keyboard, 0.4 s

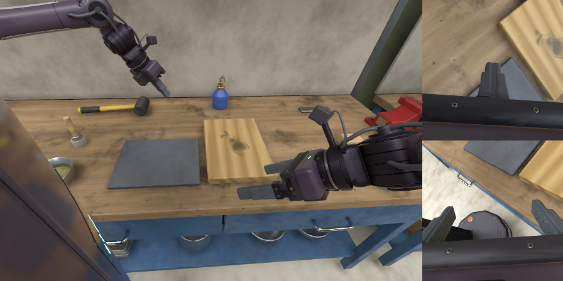R 102 314 252, -69 64 33, 62 29 73, 110. L -153 319 635, 47 86 19, 74 -26 -62, 0. Camera 502, 1 64 77, 100 -2 0

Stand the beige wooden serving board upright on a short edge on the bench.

R> d21 f27 s7 k3 e17 j17 L> d38 f27 w26 i2 q2 l3
